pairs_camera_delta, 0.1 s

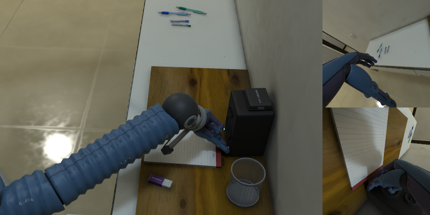R 173 106 1094, 70 62 36, -8 -43 90, 1, tips 16 32 144, 15 60 142, 6 36 75, -9 35 58. L -197 -414 1366, -1 73 68, -74 45 -50, 116, tips 15 27 139, 23 -111 142, 6 -111 142, -11 -112 137. Camera 871, 1 -73 -68

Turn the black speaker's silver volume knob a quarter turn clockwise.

R: position x=+0 y=+2 z=+0 rotation rx=+9.4 ry=-0.5 rz=+0.3 grip=-1 thumb thumb_x=-1 thumb_y=+6 thumb_z=+0 index index_x=+1 index_y=-7 index_z=-2 middle middle_x=+0 middle_y=+0 middle_z=-3 ring ring_x=+0 ring_y=+0 ring_z=+0 | L: position x=+0 y=+0 z=+0
